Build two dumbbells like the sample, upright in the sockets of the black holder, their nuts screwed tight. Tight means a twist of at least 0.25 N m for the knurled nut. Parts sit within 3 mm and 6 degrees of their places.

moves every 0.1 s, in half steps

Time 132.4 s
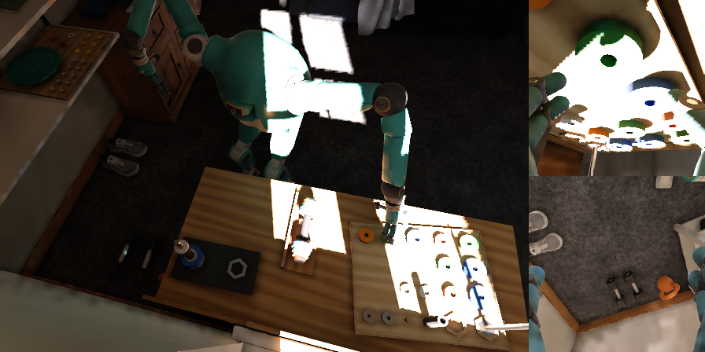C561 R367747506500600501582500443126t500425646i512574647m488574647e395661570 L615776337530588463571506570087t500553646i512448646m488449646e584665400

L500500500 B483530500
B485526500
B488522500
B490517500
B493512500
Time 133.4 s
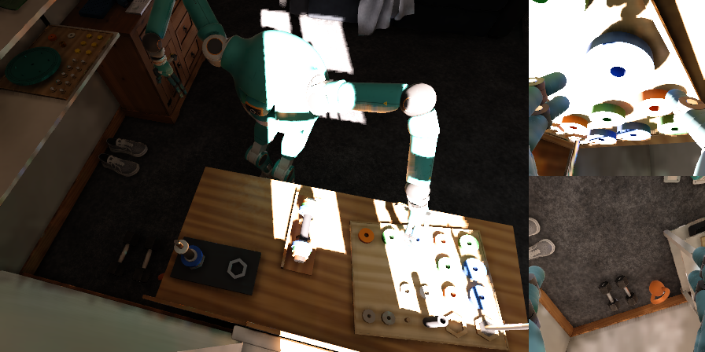C561 R384747504501600501582500443126t500425646i512574647m488574647e412661568 L632776335530588463571506570087t500553646i512448646m488449646e601665399

hold
L501510497
L502522493
L506536492
L507540491
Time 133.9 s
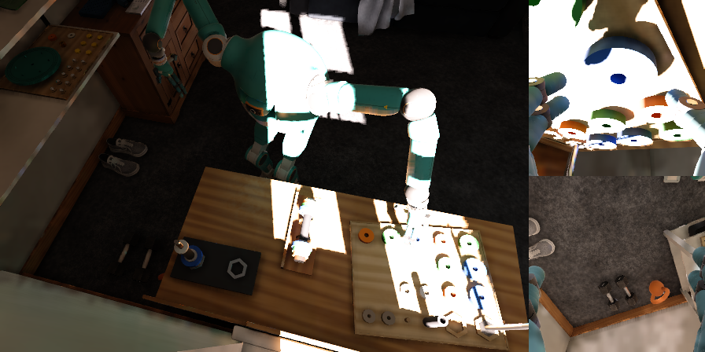C561 R384747504500600501582500443126t500425646i512574647m488574647e412661568 L633781334530588463571506570087t500553646i512448646m488449646e602669396

L504534494
L502522495
L501510497
hold
hold
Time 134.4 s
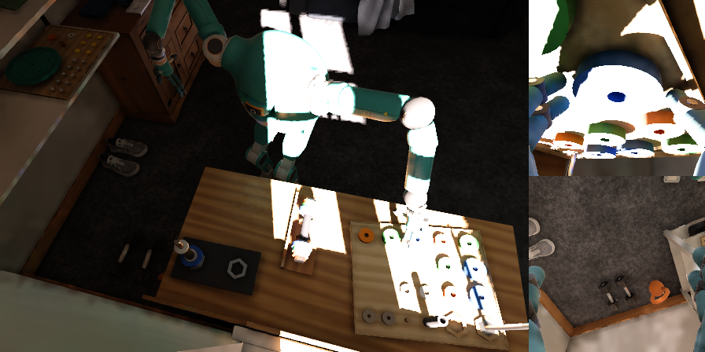C561 R384747504500600501582500443126t500425646i512574647m488574647e412661568 L634786333530588463571506570087t500553646i512448646m488449646e603673394

Lt500494500i500505500m500505500
Lt500486500i500512500m500513500
Li500512500m500513500
Lt500497500i500510500m500506500
Lt500507499i500500501m500505500
